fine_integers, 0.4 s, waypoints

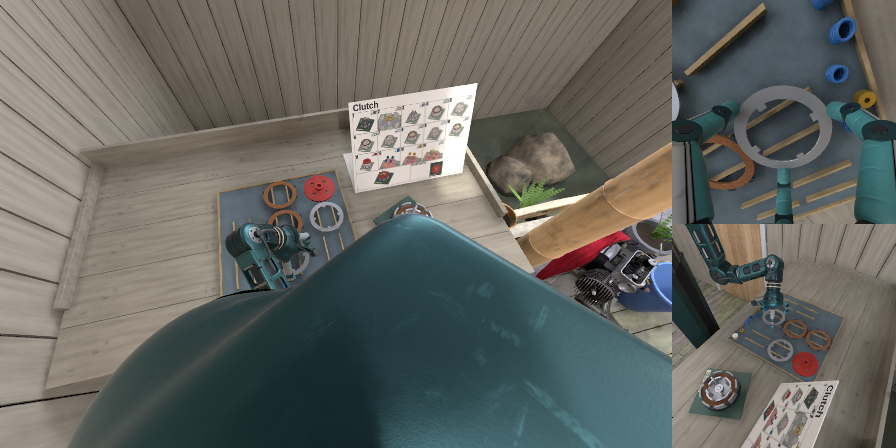R 340 -175 40, 0 0 -100, 20 98 0, 109, tips 0 -65 152, 54 31 152, -54 31 152. Base. Head -53 63. Camera 69 -51 776, 28 -36 -89, -79 -61 0
34013,-17452,4033,-3209,-31237,14,10940,0,-6458,15231,5416,3127,15213,-5359,3094,15232,0,0,0,-9180,10966

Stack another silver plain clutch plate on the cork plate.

31829,-20683,8031,-5425,-30962,25,9440,0,-5896,15292,4567,2656,15298,-4598,2674,15249,19,2,-6,-9157,10966
